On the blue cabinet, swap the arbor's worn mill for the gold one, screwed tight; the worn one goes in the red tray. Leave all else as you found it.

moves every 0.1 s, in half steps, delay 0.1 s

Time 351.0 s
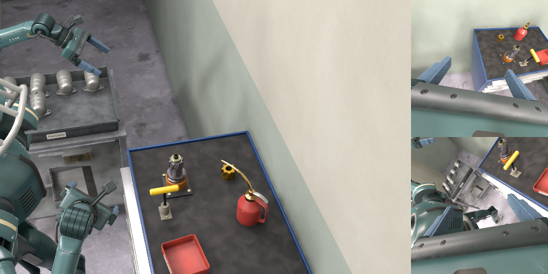C544 R433763464499559581585542469110e410789380 L421760607581558494489506401110e311763619

hold
B505502505
B517508517
B530516532
B538521541
B538520540
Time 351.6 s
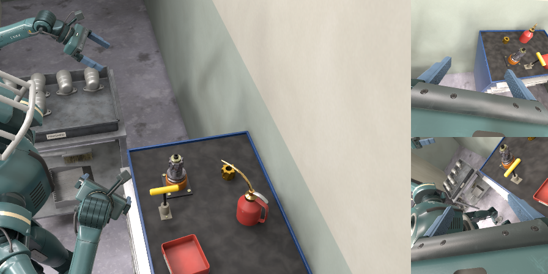C544 R445763478493559580587542476110e428789392 L423760619581558501497506400110e311763622

B529515530
B513507514
hold
hold
hold
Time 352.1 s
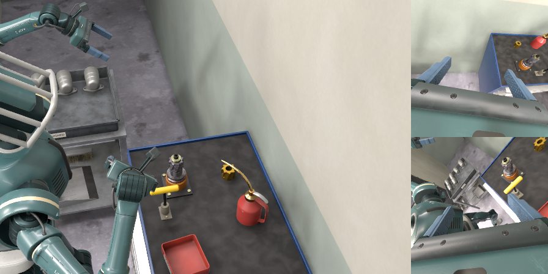C544 R453763488489559580589542481110e441789401 L422760627581558505502506400110e312763625

hold
hold
hold
hold
hold
R511510497496506499465 L504506490497506500460
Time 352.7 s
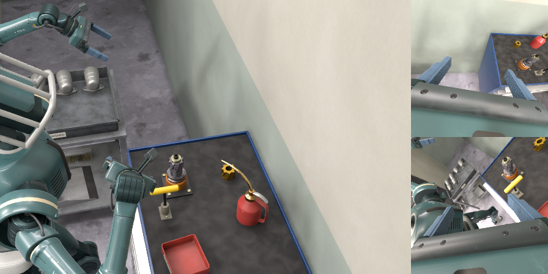C544 R453763488489559580589542481110e441789401 L423760628581558505502506400110e311763625

R525522494491512497500 L508512474492514500460
R542536491484520493500 L515522456486524500460
R555548486480526492500 L517530442482534502460
R568554479477532489500 L521536426477542500460
R574556472474536486500 L524538415473546502464
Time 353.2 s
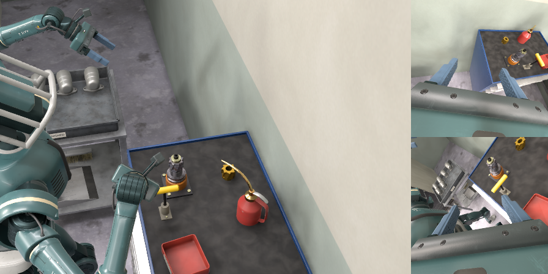C544 R463771486504569573586535462078e439789399 L426765618580558483482495402077e317769631

R574552466474538486500 L525534408472548503500
R573548462476538485500 L525530405472548503500
R570540459477538483500 L527526401472548506500
R567536456477538483500 L528524393472546512500
R554540461481534485500 L535528389476542522500
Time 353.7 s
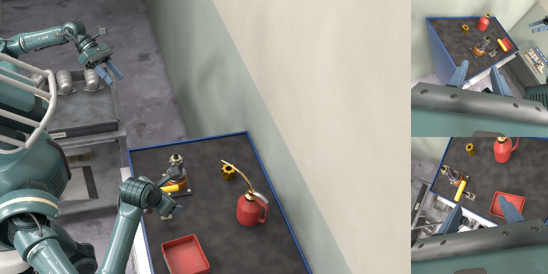C544 R483784475538580547568510428075e437788397 L434774590557550434441468425045e336777642

R543548467486526486500 L543534383482538530500
R524546481491514492500 L550542387494526538500e695562508
R510536493 L556550393505514547500e689536483
R501520499 L562558401519502549500
L566564408529490550500
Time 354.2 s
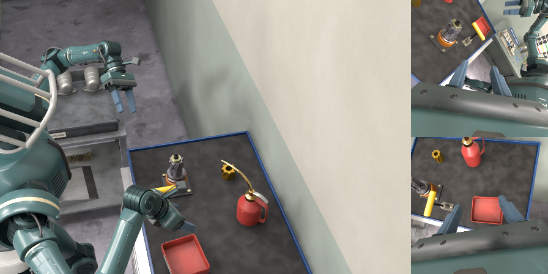C544 R489794471549580535559500419075e433790395 L448787562522562424445444438045e384790643

L569564414539480549500
L566562420546472544500
L561556423550468537500
L557550424551464533500
L551540418553460526500
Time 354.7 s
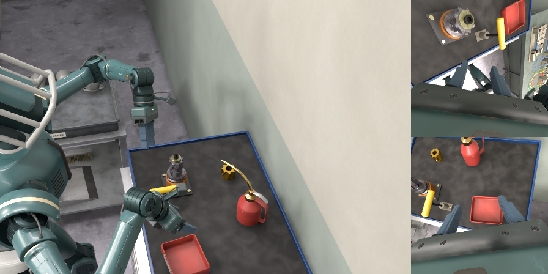C544 R489794471548580536559500419075e433790395 L463801542507589454480456412045e420779619

L544530409551458522500
L532518406547460515500
L522512410538464509500
L514506430527472504500
L508502455517482500500
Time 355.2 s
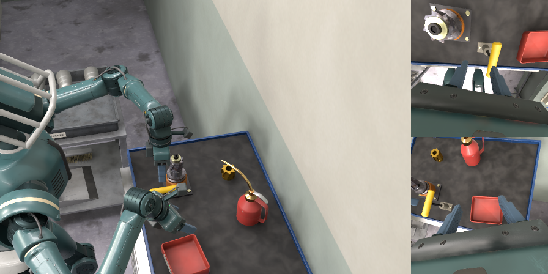C544 R489794470548580536559500419075e433790395 L472807519500600495518495402045e435767583

L504500479508492500500
L501500493
hold
hold
L501514499499500499491
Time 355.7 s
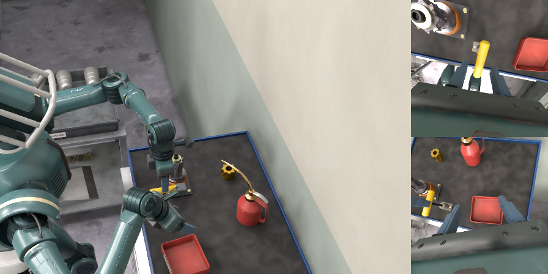C544 R489794471548580536559500419075e433790395 L473807515500600500523500403045e436765578

L503532497
L503546500
L503550500
L500542500
L499532499
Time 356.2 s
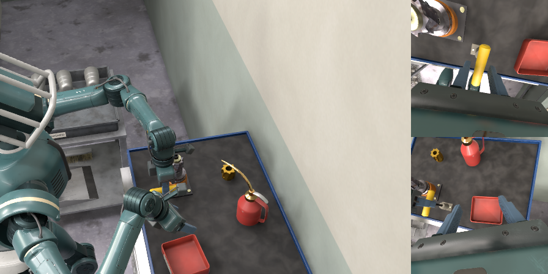C544 R489794471548580536559500419075e433790395 L474816515500600500523500403036e436771579

L500516500
L500506500
hold
L500500500500500500464
hold
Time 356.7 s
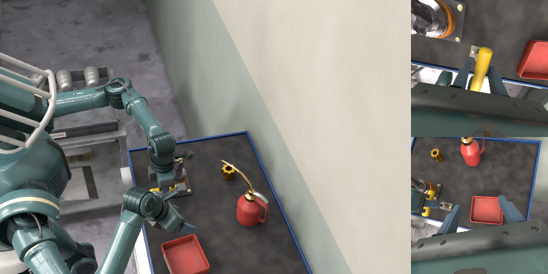C544 R489794471548580536559500419075e433790395 L474819515500600500523500403036e437772580

hold
L500502500
hold
hold
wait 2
L500484500500518500500
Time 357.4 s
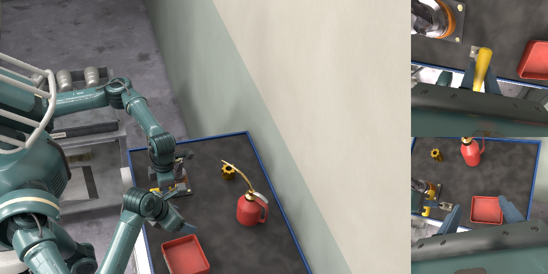C544 R489794471548580536559500419075e433790395 L474819515500600500522500403019e437772580

L500462500500540500500
L501436499500562500500
L500424500500576500500
L501422504500588500500
L503430511500596500500e490460496
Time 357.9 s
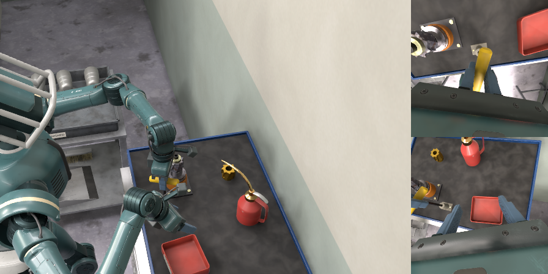C544 R489794471548580536559500419075e433790395 L474804515500600500467500405019e436765578

L506448520500598500500e489462503
L509464528500596500500e489474514
L509474534500596500500e490476519
L511476535500598500500e492480517
L511478535500596500500e490482519
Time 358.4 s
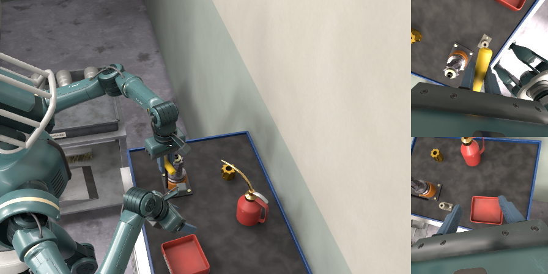C544 R489794471548580536559500419075e433790395 L476794523500600500404500473019e433758581

L511478535500598500500e490484519
R500500500 L509476534500598500500e490484516
L509476534500598500500e489480514
L509476534500598500500e492486514
L511478535500596500500e490482513
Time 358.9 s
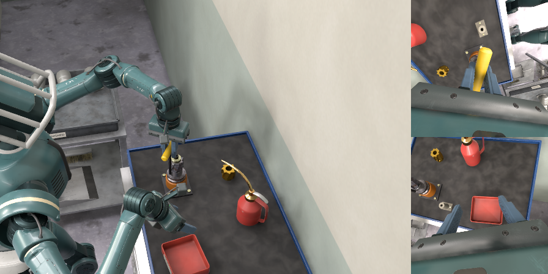C544 R489794471548580536559500419075e433790395 L478787532500600500418500557019e430753585

L511478535501598501500e490484510
L510476532501598501500e487480507
L510476532500596500500e489482509
L509478534500596500500e492490511
L508480532500592500500e492488509
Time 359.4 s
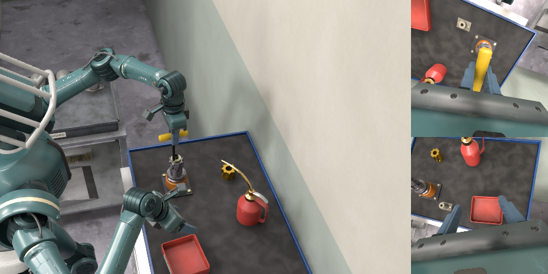C544 R489794471548580536559500419075e433790394 L481782540500600500482500598019e427749588

L509484528500584500500e493490507
L506500520500558500500e497500509
L503518511500532500500
L501518504500514500500
L501506501
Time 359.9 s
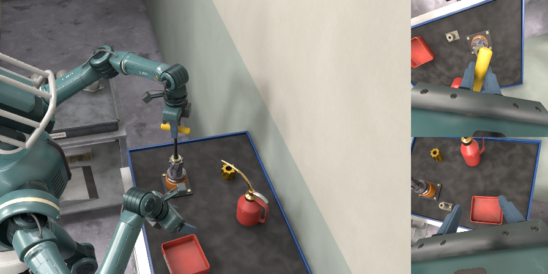C544 R489794471548580536559500419075e433790395 L482783545500600500528500596019e427750591

hold
hold
L500500500
L500504500
L499508501
L500510503
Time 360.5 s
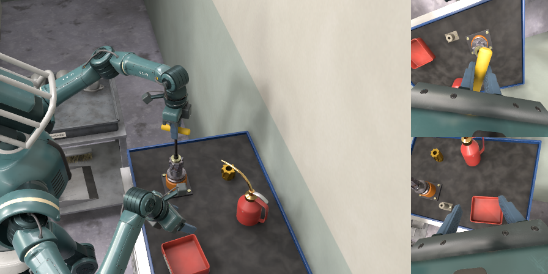C544 R489794471548580536559500419075e433790395 L482784545500600500527500596019e427750591

L500510500
L500510500
L500510500
L500510500
L500508500
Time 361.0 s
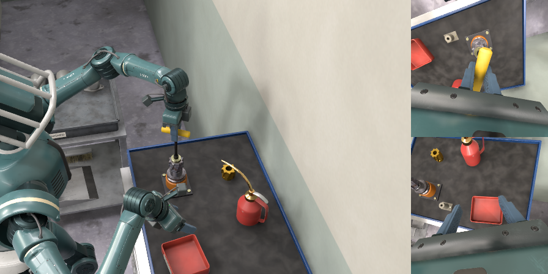C544 R489794471548580536559500419075e433790395 L482786545500600500527500596019e427751592

L500506500
hold
hold
L500506500501470501500
L500506500501438501500
L500506500501410501500
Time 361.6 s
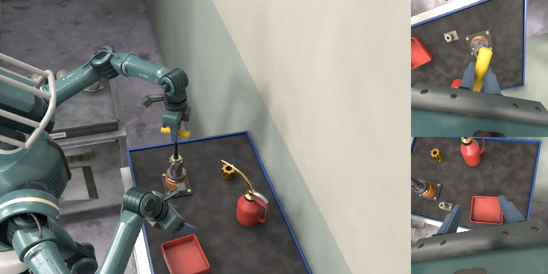C544 R489794471548580536559500419075e433790395 L482786545501600500507500600019e427751592

L500506500501392501500
L500506500501386501500e493484496
L500506500500386500500
L500508500500384500500
L500508500500384500500
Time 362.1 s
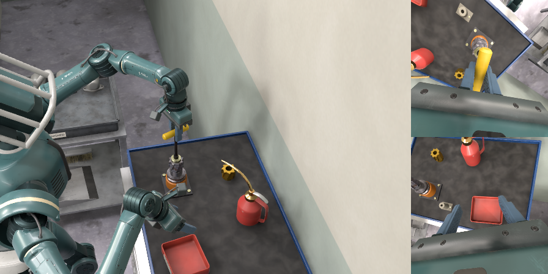C544 R489794471548580536559500419075e433790395 L482786545501600500427500569019e425747592

L500508500501382501500
L501508499501382501500e491482492
L500508500501384501500e490480490
L500508500500382500500e491482492
L500508500500382500500e493484493
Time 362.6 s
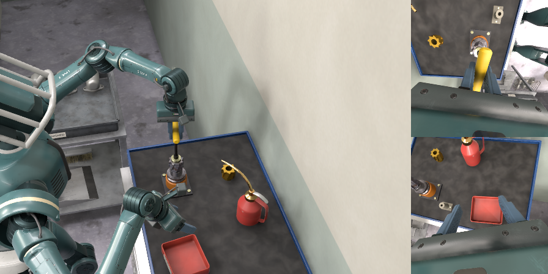C544 R489795471548580536559500419075e433790395 L482786545500600500408500461019e423743590

L501508499501384501500e493484490
L501508499501384501500e491484489
L501508501501384501500e491484489
L501508501503382500500e490482487
L501508501503382500500e490482487
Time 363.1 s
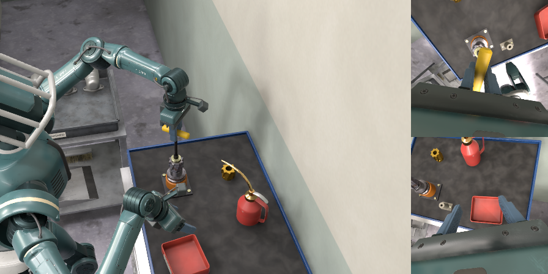C544 R489794471548580536559500419075e433790394 L482786545500600500476500403019e420738587

L501508501503382500500e490482485
L501508501503384500500e488482483
L501508501503382500500e488482480
L501508501501382501500e488482480
L501508501501384501500e494490486
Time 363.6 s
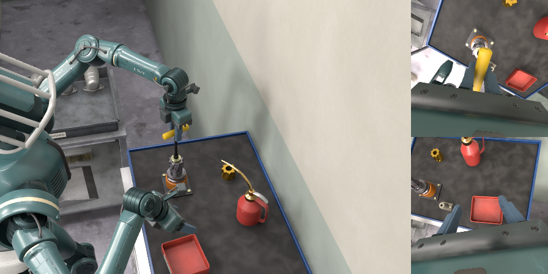C544 R489794471548580536559500419075e433790394 L482786545500600499579499439019e417733583

L501508501503384500500e497494492
L501508501503384500500e501500499
L500508503501386501500e500498494
L500508503501400501500
L500508503501418501500
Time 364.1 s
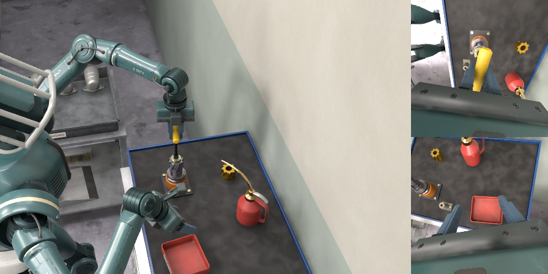C544 R489794471548580536559500419075e433790395 L482786545501600499597500525019e416731581

L500508503501452501500
L500508503501482501500
hold
hold
L500494500
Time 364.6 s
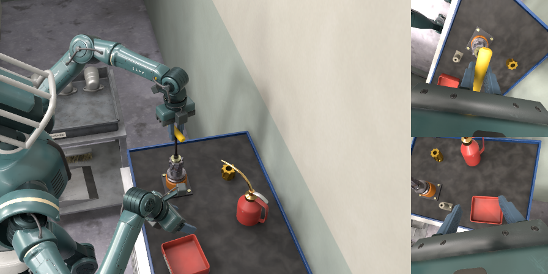C544 R489794471548580536559500419075e433790395 L482786545501600499585500552019e416730580

L499484499501504501500
L496482487503524500500
L491494472501552499500
L488514455500578500500
L486532448499592501500
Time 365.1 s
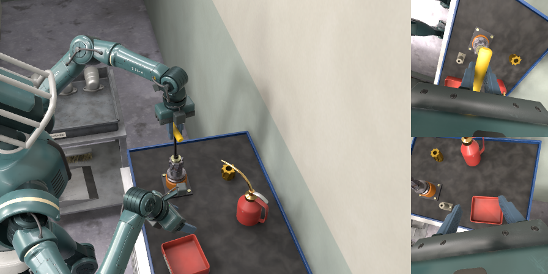C544 R489794471548580536559500419075e433790395 L481784540500600501598499521019e417731579

L483540445499598501500
L483540445499598501500
L483540442499600501500
L485540444499600501500
L483538445499600499500
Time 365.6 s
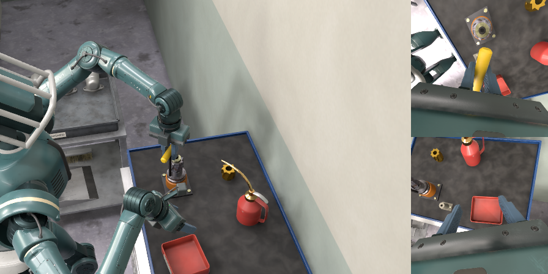C544 R489794471548580536559500419075e433790395 L477794526499600500583501444019e423738576

L485538447499596499500e518522481
L487540456499580501500e517522480
L490542468499558501500
L494542483499534499500
L498536493500514500500
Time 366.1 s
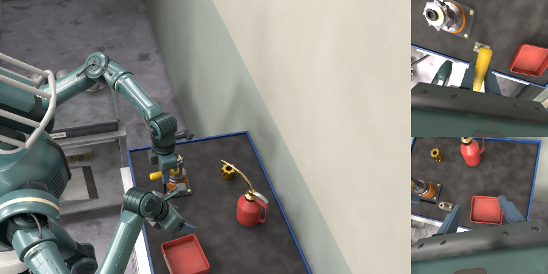C544 R489795471548580536559500419075e433790395 L474805515500600500527500404019e427744573

L500522500
L500508500500500500500
hold
hold
hold
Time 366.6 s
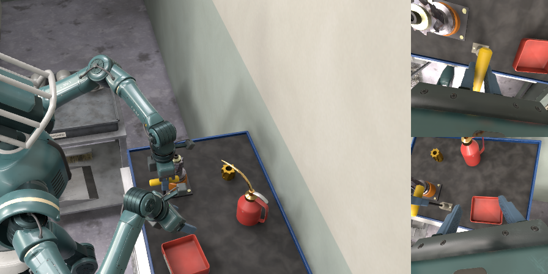C544 R489794471548580536559500419075e433790395 L474809515500600500523500403019e428745573

L500502497
L500506497
L500510497
L500512500
L500512500
L500512500
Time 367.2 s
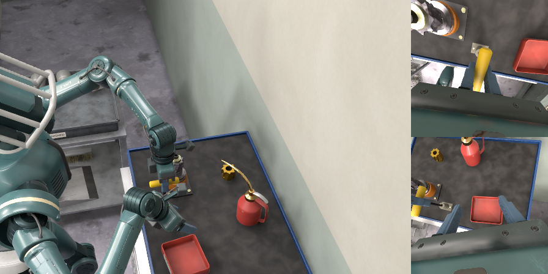C544 R489794471548580536559500419075e433790395 L474811514500600501524501403019e428746573

L500512500
L500512500
L500512500
L500510500
L500510500
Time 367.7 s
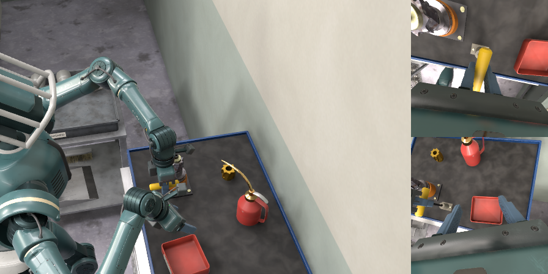C544 R489794471548580536559500419075e433790395 L474814514500600501524501403019e429747573

L500512500
L500512500
L500510500
L499510501
L499512501
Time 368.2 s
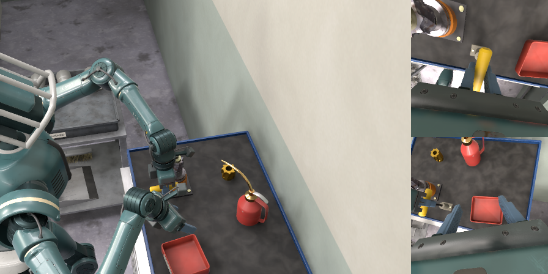C544 R489794471548580536559500419075e433790395 L474817514500600501524501403019e429748573

L500512500
L500512500
L500510500
L500508500
hold
